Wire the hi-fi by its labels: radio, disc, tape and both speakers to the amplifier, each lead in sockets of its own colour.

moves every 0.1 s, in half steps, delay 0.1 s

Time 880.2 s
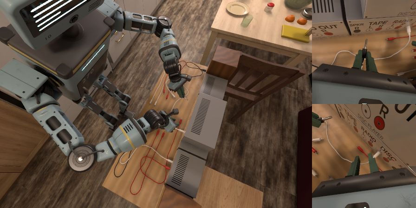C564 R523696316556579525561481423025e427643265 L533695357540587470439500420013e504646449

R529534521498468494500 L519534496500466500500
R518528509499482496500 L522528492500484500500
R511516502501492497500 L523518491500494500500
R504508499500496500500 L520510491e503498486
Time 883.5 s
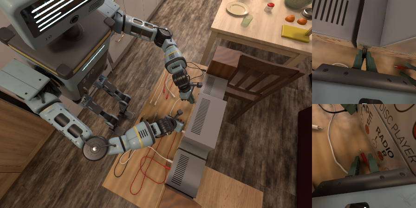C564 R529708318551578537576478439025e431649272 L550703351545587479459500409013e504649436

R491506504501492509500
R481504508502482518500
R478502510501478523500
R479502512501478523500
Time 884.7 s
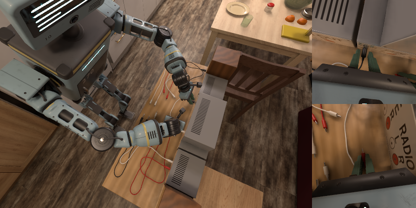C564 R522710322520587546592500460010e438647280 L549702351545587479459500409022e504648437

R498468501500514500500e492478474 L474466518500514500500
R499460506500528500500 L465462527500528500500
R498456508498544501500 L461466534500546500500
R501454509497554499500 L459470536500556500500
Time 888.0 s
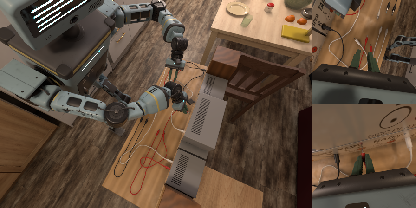C564 R539703333545587479458500409010e450641305 L517685380485586452404500529022e496634478

R524502489
R522502490
R518502490
hold
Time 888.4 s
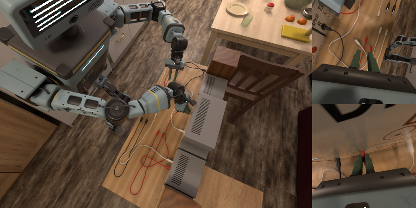C564 R542703331544587479458500409010e451641309 L517685380485586452404500529022e496634478

hold
R505500497
R499500498498500497512
R497500499
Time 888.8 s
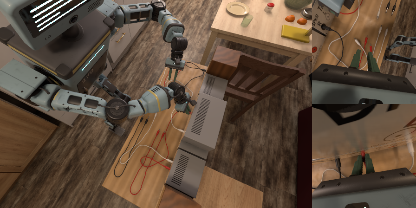C564 R542703331545587479458500409010e451641308 L517685380485586452404500529022e496634478

hold
hold
R497500499
R492490498 L496506491
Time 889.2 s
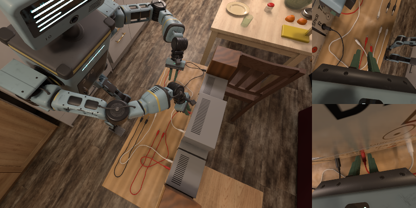C564 R542703331545586479458500409022e451641307 L517685380485586452404500529022e496634478

R484476494500496500500e493484461 L491512480
R467464477502486499500e484478421 L483520465
R450460459500474500500 L479526456
R441466446500458500500 L478536454
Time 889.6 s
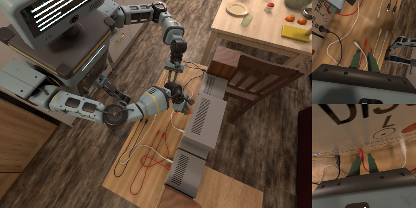C564 R536697328547586482465500406022e447637292 L515688375485586452404500529022e499637473

R439472440500446500500 L479544459502502499500
R440478437501442502500 L483550465
R441480436501442502500e426478400 L488552472
R440482434501442502500 L493544483
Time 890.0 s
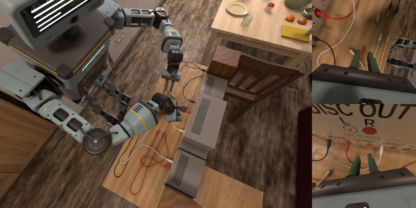C564 R523691315550586502503500400022e432634267 L510698366485587453405500530022e500642466

R439484433501440502500 L494532492
R440486434500440500500 L498518497
R440488434500440500500 L499510498
R439490433501442502500
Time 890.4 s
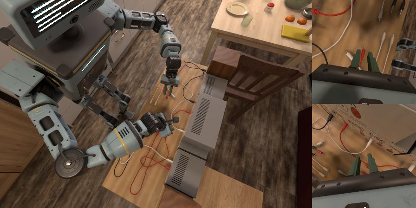C564 R510688301545587522545499411022e415631253 L510704364485587453405500530022e500645465

R440490434501442502500
R445492441501440502500e458496478
R454492451502442499500e475498488
R468494464502452499500e489500495
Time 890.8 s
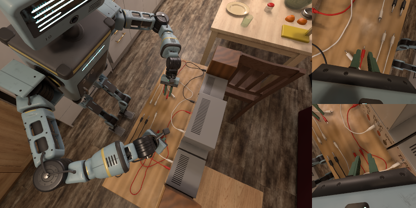C564 R497686287531587539578500438022e406631247 L509705364485587453405500530022e500645465

R480498478500464500500
R490500492500480500500
hold
hold
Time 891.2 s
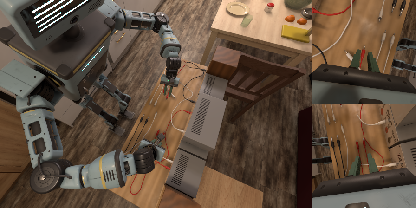C564 R493685283522586546590500457022e406631247 L510705364485587453405500530022e500645465

hold
hold
L501514502500502500500
L502526503e499504498
L501526502498502501500
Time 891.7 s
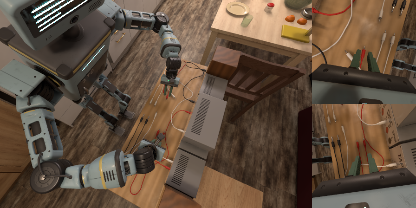C564 R493685283522586545590500456022e406631247 L510707365485587453405500531022e500646464

L503518501
L500514500
L500510500502500499478
L500506500
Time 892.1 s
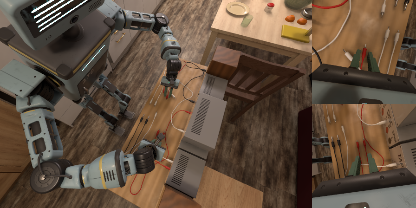C564 R493685283522586545590500456022e406631247 L510710365484586452405500532022e499647464

hold
hold
R503502501 L502504499
R506504508 L503494501
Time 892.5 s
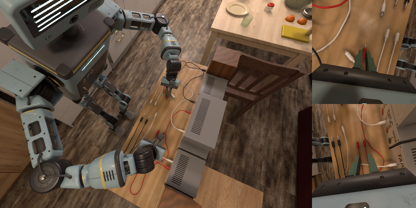C564 R493685283522586545590500456022e406631247 L510710365484587453405500532010e499647464

R511510519 L506482498499498498500
R517518532498500501500 L514464493499486498500
R523528540498502501500 L524452489500474500500
R525536543 L534448486498462501500
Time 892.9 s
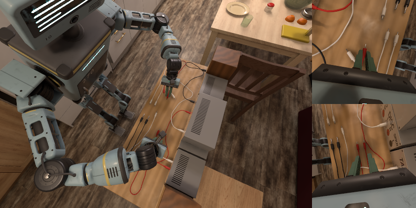C564 R496688288522587545590500456022e410634250 L512705364488587451403501525010e500644464

R525542543 L543452485498450501500
R519548535500502500500 L552458491500446500500e508480497
R514552527 L556464500500444500500e508480497
R509546516 L559474515500442500500
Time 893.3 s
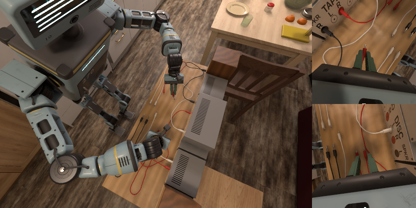C564 R501698296522587545589500455022e416639255 L522695362506587450401500488010e502640464

R505532511e508510509 L560480527500440500500
R502518503 L558486535498440501500
R501508502 L556494542498442501500
R500504500 L553502546500442500500
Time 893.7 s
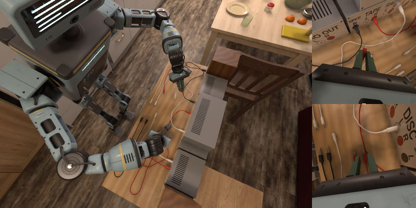C564 R502704298522587545589500455022e417641256 L535691368527586457416500446010e501640466

R500502500 L552508544500442500500
L546522539500444500500
L541536528500450500500
L537542511500464500500e503516473
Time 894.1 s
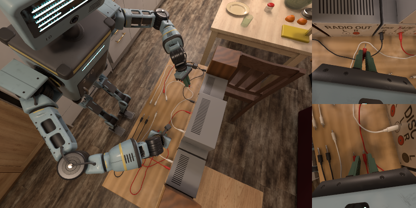C564 R502705299522587545589500455022e417641256 L546694377542586472446500416010e500643465

L537542497500478500500e506514469
L532528490500490500500
L523518491
L515506494
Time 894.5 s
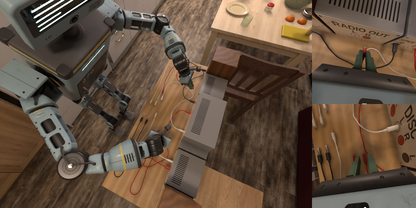C564 R502705298522587545589500455022e417641256 L553702376545587479459500409010e502645459

L508502497
hold
L502500499
hold
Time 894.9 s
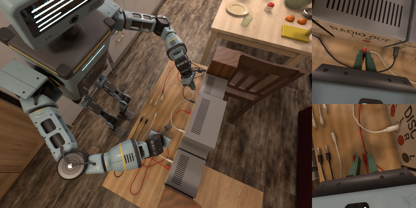C564 R502705298522587545589500455022e417641256 L555703375545587479458500409010e502645458

L500500500
L500500500500498500500
hold
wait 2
L503500498
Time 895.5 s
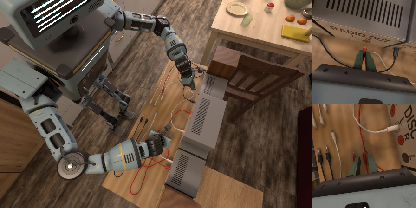C564 R502705298522587545589500455022e417641256 L555703375546587479459500409010e502645458

L509500496
L513500494
L514500493
L519500492
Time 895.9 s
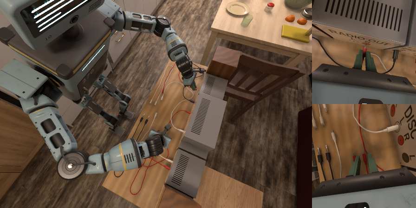C564 R502705298522587544589500455022e417641256 L557703374545587479459500409010e502646456

L520498491
L523498491
L526498489
hold
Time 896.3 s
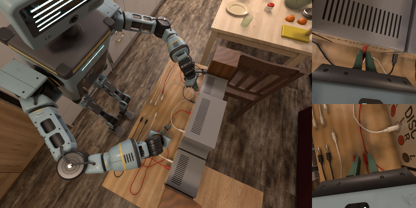C564 R502704299522587544589500455022e417641256 L560703373544588480459500409010e503645453

hold
L518500495
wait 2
R492508478500502500496
R482514464
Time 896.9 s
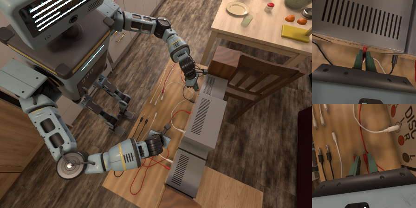C564 R502704298523587544589500455022e416641255 L560703373544588480459500409010e503645453

R487518470
R498516489
R503518498
R504520499
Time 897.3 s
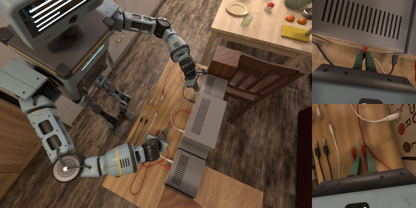C564 R499707293523587544589500454018e413643254 L560703373544588480459500409010e503645453

R504514499
R504506499
R507504507
R511502516
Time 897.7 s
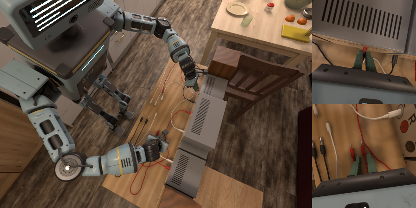C564 R499710294523587544589500454018e414643255 L560703373544588480459500409010e503645453

R514502520
R513502515
R508506509
R505508504
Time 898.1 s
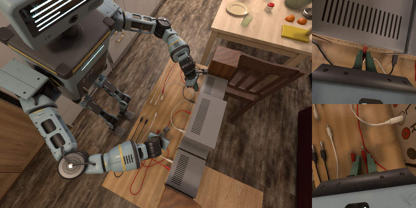C564 R501710298523587544589500454018e416644257 L560703373544588480459500409010e503645453

hold
hold
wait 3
R505504497
hold
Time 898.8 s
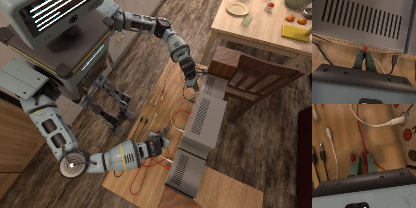C564 R501710298523587544589500454018e417644257 L560703373544588480459500409010e503645453

R504504499
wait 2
L508500497
R503504501500500500482 L501500502498500494512
L498500501
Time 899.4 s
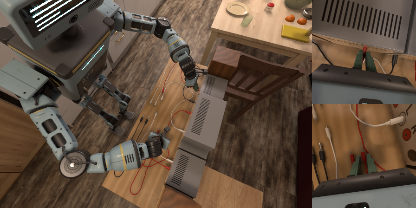C564 R502710298523587544589500454017e417644257 L560703373545587480459500409010e503646454

L497500502
hold
R498502501 L500498500
R500494500 L496490501
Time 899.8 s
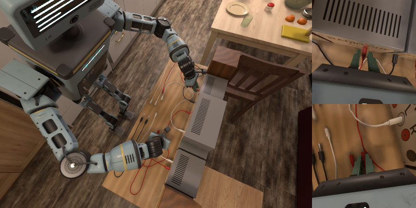C564 R502710297523587544589499454010e417644257 L560703373546587480459500409022e503646454

R500484500e502486496 L486480500500502500500
R503470501500512500500 L467470501500512500500
R503464501500526500500 L450464498500524500500e498478536
R504462499500542500500 L435466494500538500500e496476539
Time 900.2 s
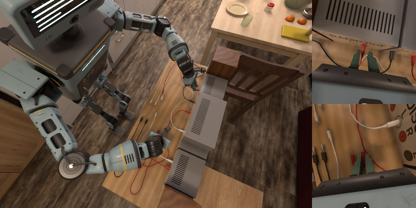C564 R502706298526587543586500449010e415641255 L555698373545586477453500412022e502643459

R508460497500554500500 L426474488500548500500
R509460499500560500500 L421484484500554500500
R512462499498562501500 L420490482501558502500
R518462502500564500500 L419494481501560502500
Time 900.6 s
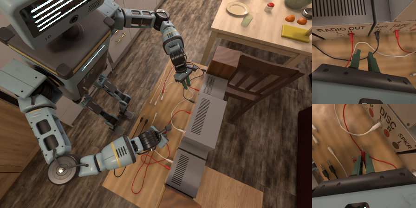C564 R504697298541587529559500419010e412635252 L538692371533586462424501435022e500640467

R521470505500566500500 L419500478500560500500
R526482509499568498500 L416506477500560500500
R531494510499566498500e545500530 L418508479500562500500e501496502
R529510507500566500500e547508536 L420516480501562502500e504500495
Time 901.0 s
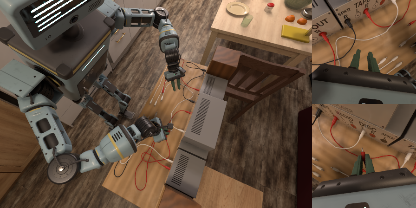C564 R509692299550587507514500401010e419634255 L520692366513586452403501475022e500640469

R524522503500566500500e544520540 L426524481500560500500e503508486
R518532498500558500500e539526539 L433536483500556500500e503514483
R515534494502548499500e531524534 L448544487500550500500
R519532492502532499500 L468540493500534500500
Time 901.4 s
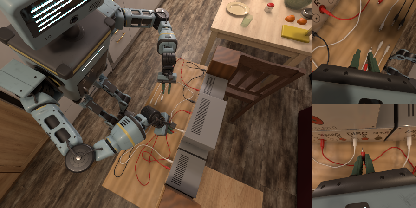C564 R514697299547587485470500405010e427638264 L504699362491587451402500518022e501642465

R522526490500516500500 L483530497500518500500
R522518490500506500500 L492518498500510500500
R520510491500502500500 L497510499
R513506494
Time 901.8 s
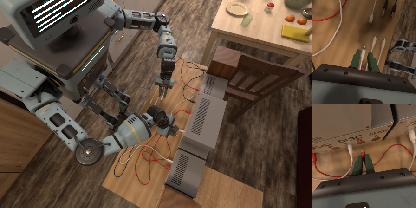C564 R518702297545587479459500409010e431641268 L501704361484586452405500532022e500644463

R508502497
hold
hold
R500500500
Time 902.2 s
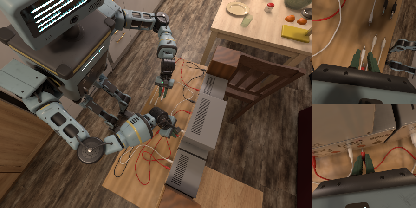C564 R520703296545587479459500409010e431641268 L501705361484586452405500532022e500644463

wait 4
R497498502
hold
hold
hold
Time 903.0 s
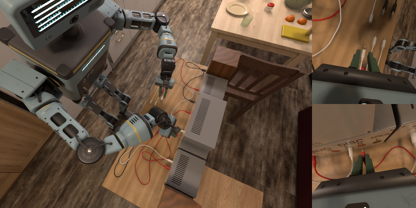C564 R519703297545587479459500409010e431641268 L501705361484586452405500532022e500644463

R503500501
R504500499
R509500496
R515500494
R519500492
